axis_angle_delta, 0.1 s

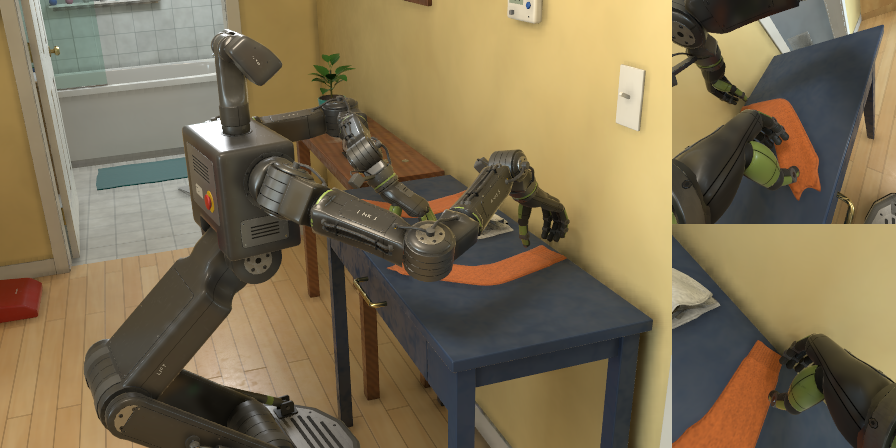R 576 -343 207, 2 0 -100, 99 10 2, 45, tips 15 17 124, 21 76 126, 4 77 125, -13 78 122, -28 80 109. L 326 -220 207, 1 -2 -100, -65 76 -2, 44, tips 15 -18 124, 21 -76 126, 4 -77 125, -13 -77 121, -27 -79 110. Base. Camera -472 -1560 896, 39 84 -38, 90 -44 -5

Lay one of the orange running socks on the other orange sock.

right position: 0.0 0.0 0.0; gripper: 4.4; thumb: 0.0 0.0 0.0; index: 0.0 0.1 0.0; middle: 0.0 0.0 0.0; ring: 0.0 0.0 0.0; little: 0.0 0.0 0.0
left position: 0.0 0.0 0.0; rotation: 0.97 -0.24 -0.09 0.1; gripper: 4.4; thumb: 0.0 0.0 0.0; index: 0.0 0.0 0.0; middle: 0.0 0.0 0.0; ring: 0.0 0.0 0.0; little: 0.0 0.1 0.0
base: 0.4 2.3 0.0
